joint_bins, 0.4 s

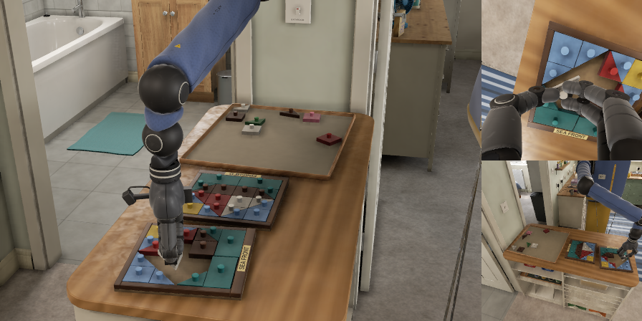R joints 90 -1 -112 76 -69 6 -116, 766 172 59, 0 0 -100, 24 -97 0, 2, tips 0 -15 158, 15 10 160, -15 10 160. Torso joints 831. Base. Camera 439 1244 777, 15 -90 -42, -99 -16 -2

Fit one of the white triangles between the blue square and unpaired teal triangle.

126 124 126 122 129 129 123 0 128 128 128 128 128 128 128 128 128 128 128 128 128
